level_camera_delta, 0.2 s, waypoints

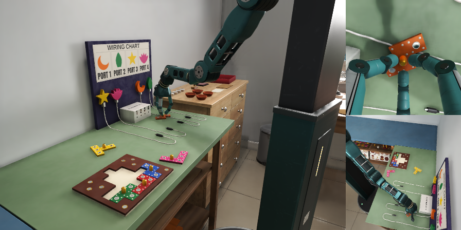R -58 410 1241, 0 100 0, 73 0 -68, 21, tips 0 -18 152, 15 9 153, -17 10 152. Base. Camera 444, 0 33 95, 100 0 0

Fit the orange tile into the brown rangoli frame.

R500509500500500500491t500505500i495497499m504498500 B500500500
